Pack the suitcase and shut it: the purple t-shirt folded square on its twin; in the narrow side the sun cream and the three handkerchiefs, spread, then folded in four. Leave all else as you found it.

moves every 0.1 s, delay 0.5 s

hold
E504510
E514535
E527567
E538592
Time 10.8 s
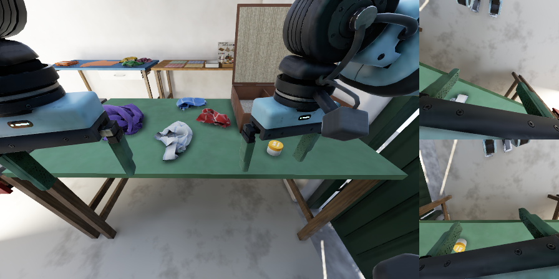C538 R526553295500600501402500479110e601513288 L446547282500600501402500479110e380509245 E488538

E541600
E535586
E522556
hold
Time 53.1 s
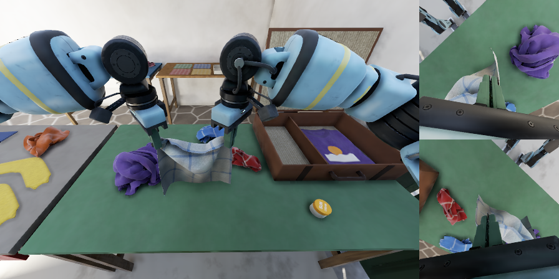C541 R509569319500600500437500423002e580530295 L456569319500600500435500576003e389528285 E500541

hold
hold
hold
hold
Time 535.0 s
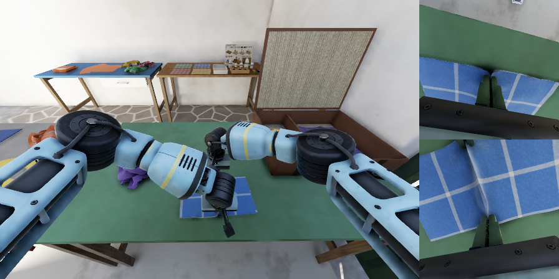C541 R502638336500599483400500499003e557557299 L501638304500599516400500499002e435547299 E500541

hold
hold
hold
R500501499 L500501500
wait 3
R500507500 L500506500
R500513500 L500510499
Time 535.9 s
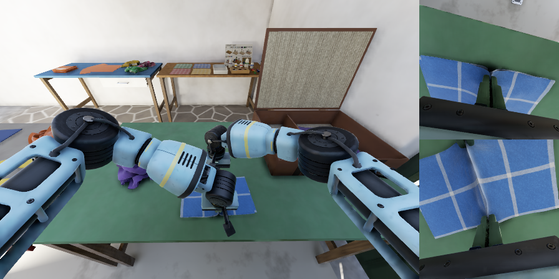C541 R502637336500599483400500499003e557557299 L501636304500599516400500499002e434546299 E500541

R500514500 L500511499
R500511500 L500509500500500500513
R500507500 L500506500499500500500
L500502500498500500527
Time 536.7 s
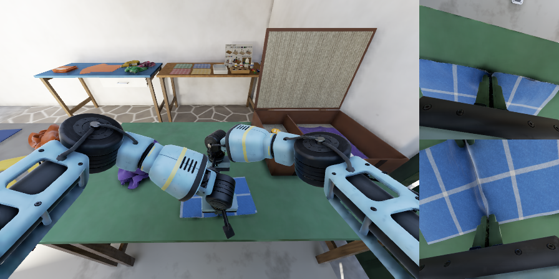C541 R502643336500599483400500499003e556560299 L501641304500599516400500499011e435549299 E500541

hold
L501500501499500500500
L501503500499500500500
L500507499
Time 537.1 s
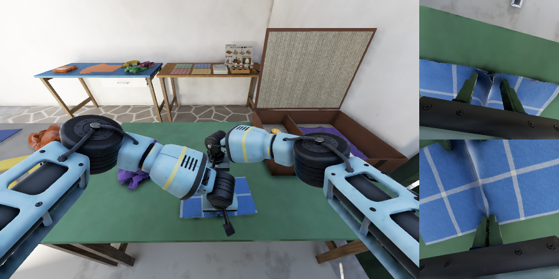C541 R502643336500599483400500499003e556560299 L502641304500599513400500499045e435550299 E500541

L500509499e503503499
L500509500
hold
hold
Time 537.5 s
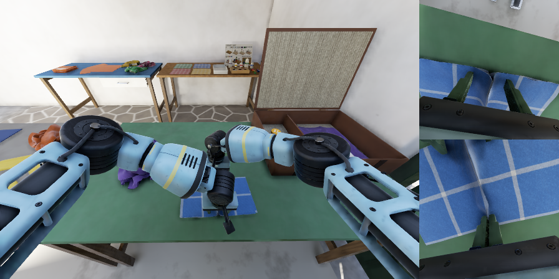C541 R502643336501599483400500499003e556560299 L502641304500599511400500499060e435550299 E500541

hold
hold
hold
hold
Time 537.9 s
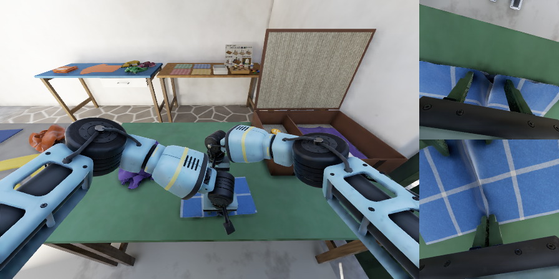C541 R502643336501599483400500499003e556561299 L502644305499599511400500499061e436552300 E500541

R500499501
hold
R501499501
hold
R500500501
hold
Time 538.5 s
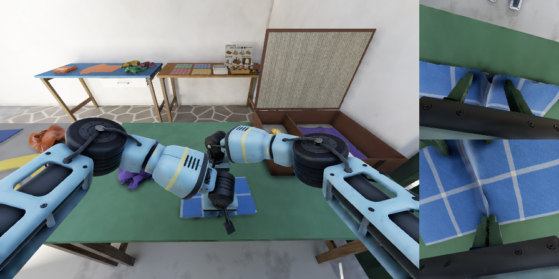C541 R502643336501599483400500499003e556561299 L502644305499599511400499499061e436552300 E500541

L500507500500500499491
hold
hold
hold
L500507500500500499493
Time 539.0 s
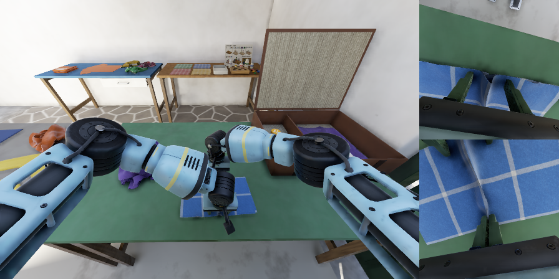C541 R502643336501599483400500499003e556561299 L502644305499599511400499499061e436552300 E500541

hold
hold
hold
L500507500500500499493
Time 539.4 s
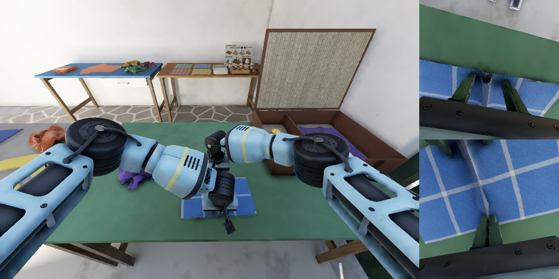C541 R502643336501599483400500499003e556561299 L502644305499599511400499499052e436552300 E500541

hold
hold
hold
L500507500500500499492
hold
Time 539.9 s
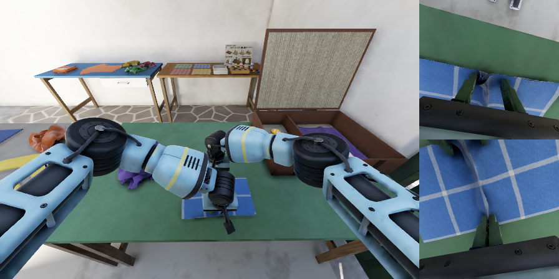C541 R502643336501599483400500499003e556561299 L502644305499599511400499499041e436552300 E500541

hold
hold
L500507500500500500493
hold
hold
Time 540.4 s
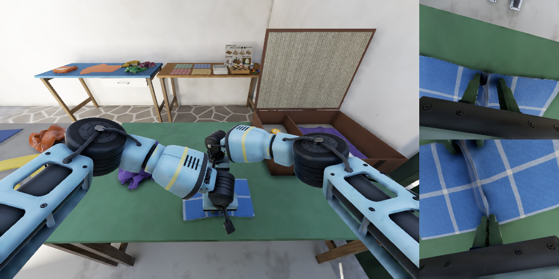C541 R502643336501599483400500499003e556561299 L502644305500599510400500499033e436552300 E500541

L499507500
L499507500500500499492
hold
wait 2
L500507500500500500492
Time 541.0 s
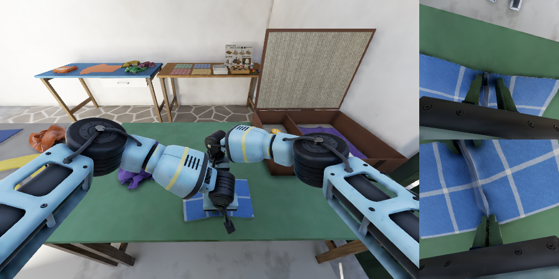C541 R502643336501599483400500499003e556561299 L502644305499599510400499499027e436552300 E500541

hold
hold
hold
L500507500500500500493
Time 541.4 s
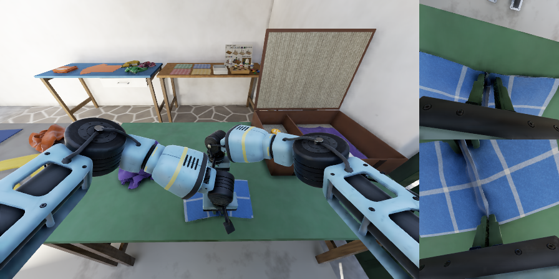C541 R502643336501599483400500499003e556561299 L502644305500599510400500499020e436552300 E500541

hold
hold
hold
L499508499500501499495
hold
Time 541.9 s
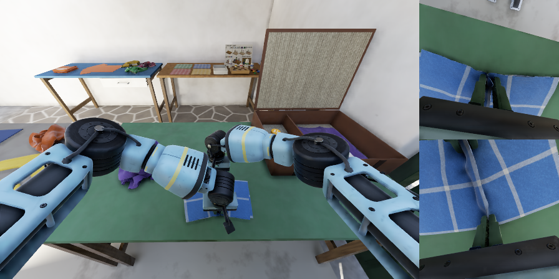C541 R502643336501599483400500499003e556561299 L502644305500599510400500499011e436552300 E500541

L499507499500500500500
hold
L499505499
L499503499
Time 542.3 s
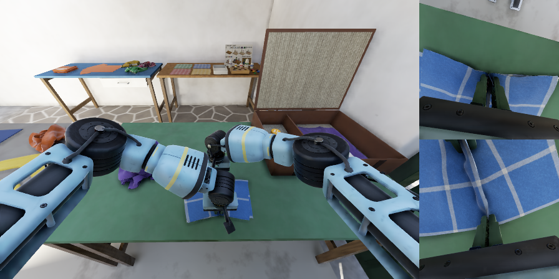C541 R502643336501599483400500499003e556561299 L502644305499599510400499499011e436552300 E500541

R500498501 L499499500
R500494501 L499494500
R500490500 L499490499
R500488500 L500487499
R501491500 L500489500
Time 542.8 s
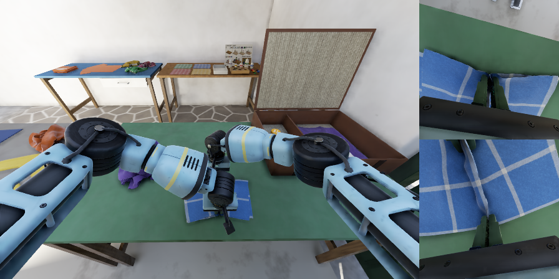C541 R502643336501599483400500499003e556561299 L502643305500599511400500499009e436552300 E500541

R501496500
hold
hold
hold
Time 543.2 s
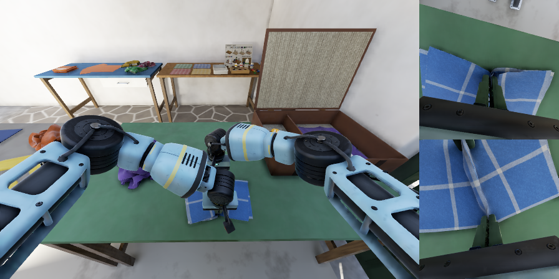C541 R502641336501599483400500499003e557559299 L502641304500599511400500499004e435550299 E500541

hold
R499501499
R499502499
hold
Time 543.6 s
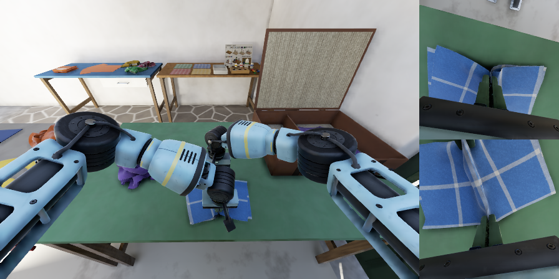C541 R502638336500599483400500499003e557558299 L502638304500599511400500499004e434548300 E500541

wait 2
R500492500 L500495500
R500482500 L500489500501500500500e500489500
R499474500 L500483500502500500500
R498471499e504480502 L501480499
R499468499e505478501 L500477500501500500500
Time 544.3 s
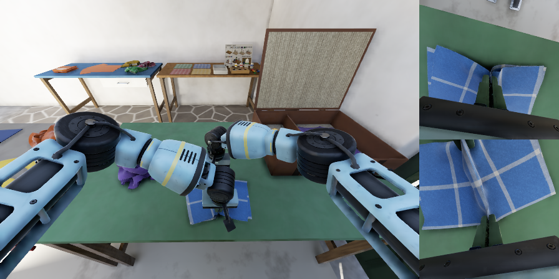C541 R502638336500599483400500499003e557558299 L502638304500599511400500499004e434548300 E500541

R500467500e505480500 L500475500502501500500
R501465500499503500500e507481499 L499472500501503500500
R502466498499506500500e508481499 L498470498500506500500
R502464497500508500500e510479498 L496467498500508500500
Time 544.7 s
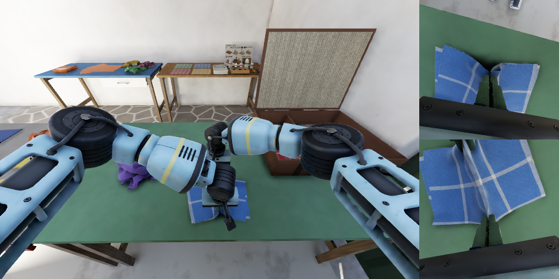C541 R502631336500599483400500499003e559554300 L502633304500599512400500499004e434545300 E500541

R503463496500508500500e511478497 L494465496500508500500
R505469495499507500500 L493470496500507500500
R505476495499508500500 L493477497500508501500
R505483495500511500500 L494483497500511501500
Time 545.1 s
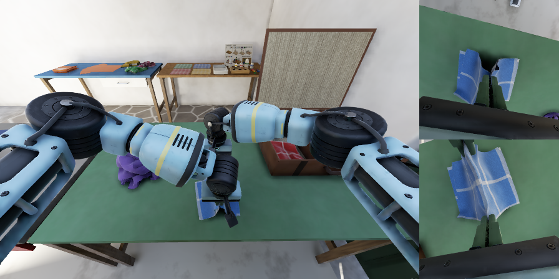C541 R502617336500599483400500501003e561545300 L502622304500599514400500501004e432537299 E500541

R506489493500513500500 L494489496500514500500
R507492491499515500500 L493492496500515500500
R507493490499516500500 L492493496500515500500
R507494489500515500500 L491494496500515500500
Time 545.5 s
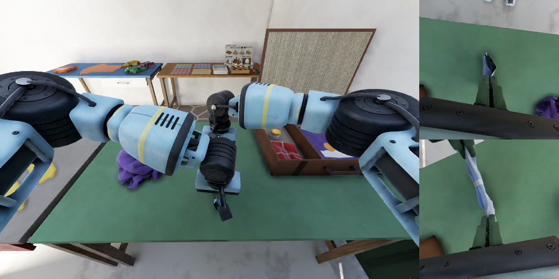C541 R503602334498598483401500512003e566536299 L499608303502599514401500512004e426529298 E500541

R508495488500515500500 L491494496500515500500e486497497
R509495487500515500500 L492495496500515500500e487497497
R509495486499515500500 L492496495499515500500e487498497
R508496485499515500500 L492496495499515500500e488499497
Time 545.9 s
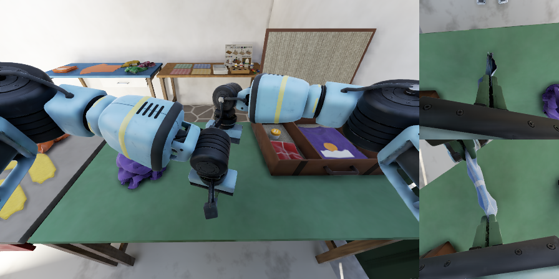C541 R506596331495598483405500531003e572532297 L497602301504599514405500532004e421526296 E500541

R507497484500515500500e515489492 L492497496500515500500e489499497
R506497484500516500500 L493498496500515500500
R505497485500515500500 L494498495500515500500
R504499483499515500500 L495499495500515500500
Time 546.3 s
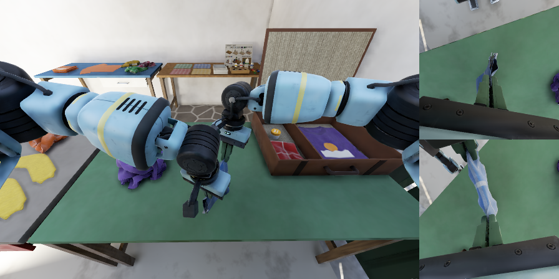C541 R509593326491599485415500552003e580528295 L493599299507599512415500552004e415525295 E500541

R503499482499515499500 L495499495500515500500
R503500480500515499500 L495499495500515500500
R503499478500515500500 L495499495500516500500
R503499476499516500500 L495499494500515500500
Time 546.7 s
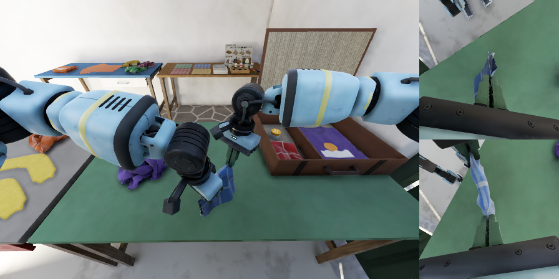C541 R512592319487598488429499571003e587524291 L490598297510599510429500570004e410524294 E500541

R503499476499516500500 L496500494500515500500
R503500476500515500500e508488491 L496500495500515500500e495499498
R503500477500515500500 L496500495500515500500
R502499478500515500500 L497499495500515500500
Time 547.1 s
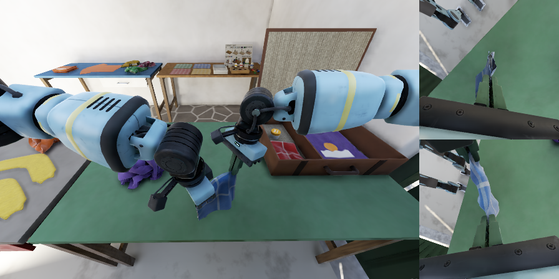C541 R514591311486599491447500585003e592521288 L487597295512599507447500585004e406526293 E500541

R501500480499515499500 L497499496500515500500
R501500485499515500500 L498500497500515500500
R501500488500515500500 L499500498500514500500
R501500493500509500500 L500500499500509500500
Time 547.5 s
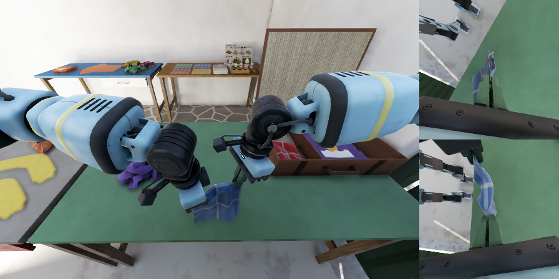C541 R515591301483598495468500595003e596517284 L485597292513599504468500595004e404527292 E500541

R500500498500503500500
R500500500
hold
hold
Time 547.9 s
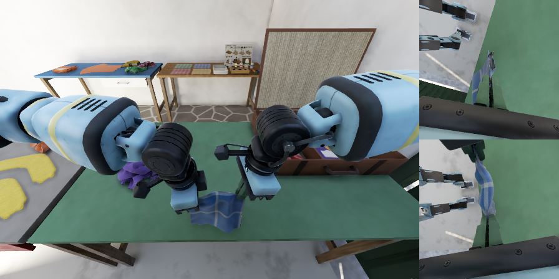C541 R515591292483598498491500600003e598514282 L484597290514599501491500600004e402528292 E500541

hold
hold
R500499500 L500499500
hold
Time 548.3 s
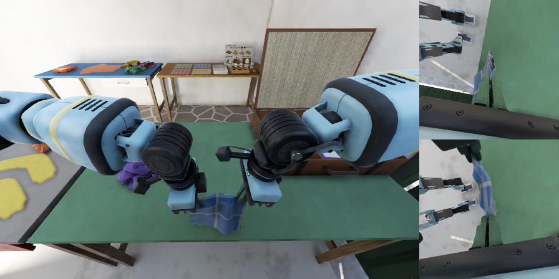C541 R516591290482598500499500600003e598512281 L484597290514599500499500600004e402528292 E500541

hold
hold
hold
hold
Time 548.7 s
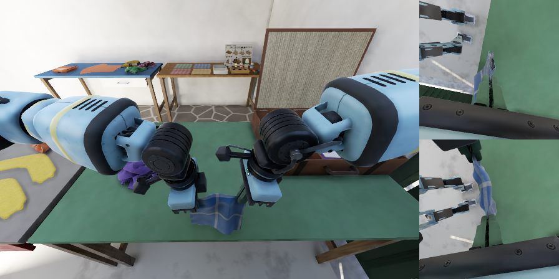C541 R516591290482598500499500600003e598512281 L484597290514599500499500600004e402528292 E500541

B501498500
B502495500
B503491500
B505488500
B506485500
B507482500
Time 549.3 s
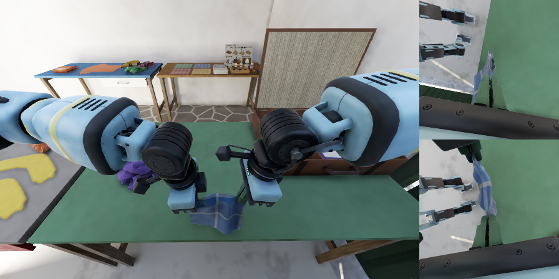C541 R516591290482598500499500600003e598512281 L484597290514599500499500600004e402528292 E500541

B508479500
B510477500
B511474500
B511471500
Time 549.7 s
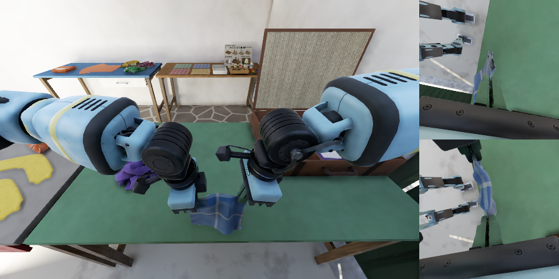C541 R516591290482598500499500600003e598512281 L484597290514599500499500600004e402528292 E500541

B512469500
R501500500 B513468500
B514466500
B514464500
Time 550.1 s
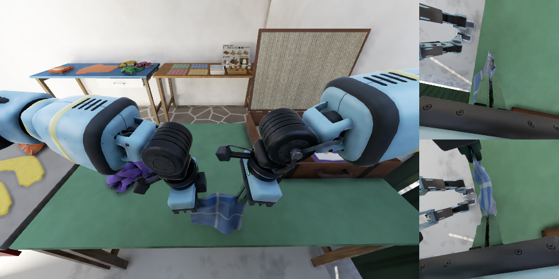C541 R516591290482598500499500600003e599512282 L484597290514599500499500600004e403528292 E500541

B514463500
B515462500
B515461500
B515461500
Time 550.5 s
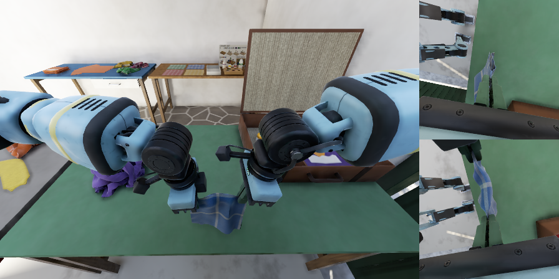C541 R516591290482598500499500600003e598512281 L484597290514599500499500600004e401528292 E500541

B515461500
B516462500
B515462500
B515463500
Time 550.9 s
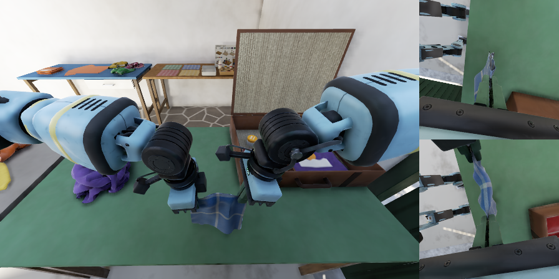C541 R516591290482598500499500600003e598512281 L484597290514599500499500600004e401528292 E500541

B514464500
B514465500
B513467500
L499500500 B512469500
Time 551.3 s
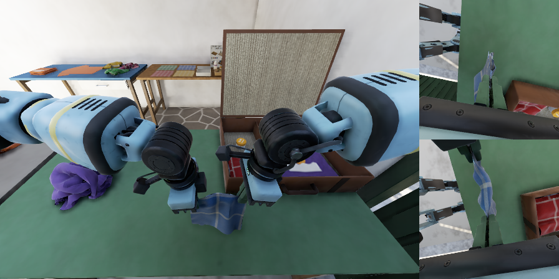C541 R516591290482598500499500600003e598512281 L484597290514599500499500600004e401528292 E500541

B511472500
B510474500
B510476500
B509479500
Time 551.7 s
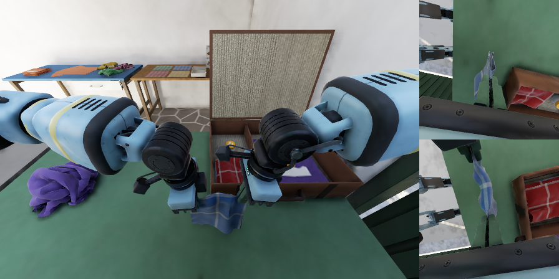C541 R516591290482598500499500600003e598512281 L484597290514599500499500600004e401528292 E500541

B507482500
B506485500
B505488500
B503491500
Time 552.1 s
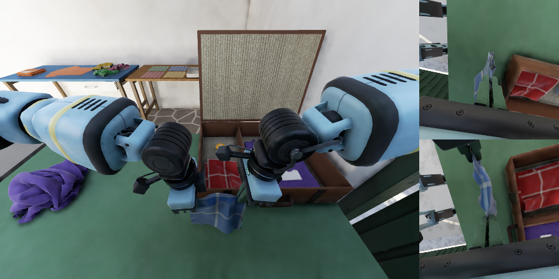C541 R516591290482598500499500600003e598512281 L484597290514599500499500600004e401528292 E500541

B502495500
hold
hold
hold
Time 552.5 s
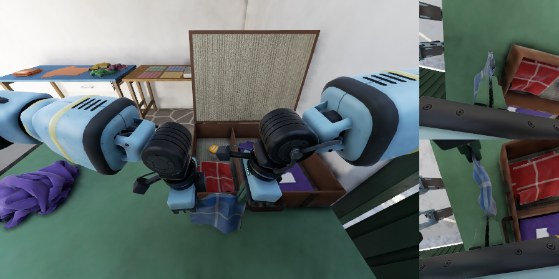C541 R516591290482598500499500600003e598512281 L484597290514599500499500600004e401528292 E500541

hold
hold
hold
hold
